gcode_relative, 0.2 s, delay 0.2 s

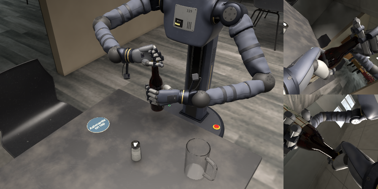R 515 140 280, 39 91 14, -92 39 5, 0, tips 13 42 122, 17 48 125, 6 45 62, -10 43 56, -22 42 51. L 496 74 146, -21 -98 -3, -98 21 -5, 15, tips 14 -28 122, 21 -63 123, 4 -53 124, -12 -57 121, -28 -74 108. Camera 1232 648 787, -61 -52 -59, -63 77 -3

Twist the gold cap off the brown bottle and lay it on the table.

T1 G91 G1 X0.0 Y0.0 Z0.0 A0.0 B0.0 C0.0 S0.2
T1 M100 (thumb) -0.3 -3.8 0.4
T1 M100 (index) -1.3 3.4 0.3
T2 G91 G1 X0.1 Y0.3 Z0.5 A0.0 B0.0 C0.0 S0.0
